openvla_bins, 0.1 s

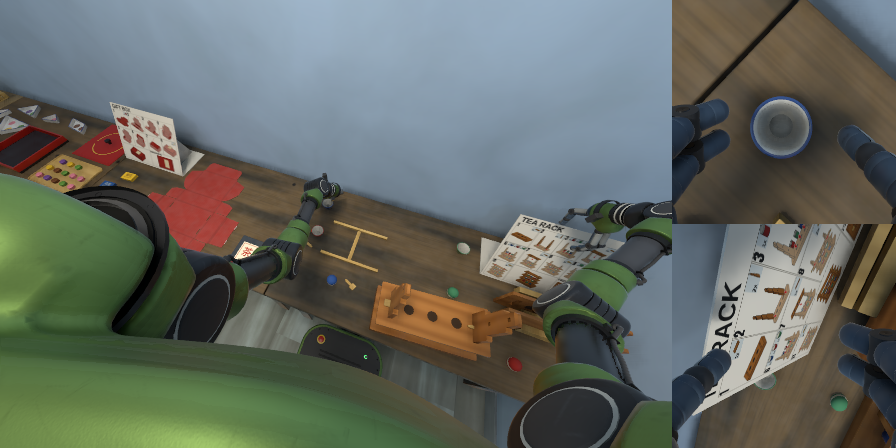R 772 33 734, 7 45 89, 5 89 -46, 73, tips 0 -46 146, 12 45 146, -12 45 146. L -40 -129 1090, -14 10 98, 96 -25 16, 74, tips 0 46 145, 12 -45 146, -12 -45 147. Base. Camera 1720, 0 -51 -86

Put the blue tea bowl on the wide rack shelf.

128 128 128 128 128 128 150 128 128 128 128 128 128 128 128 128 128 131 135 128 128 128 151 128 128 128 128 128 128 128 128 128 128 128 128
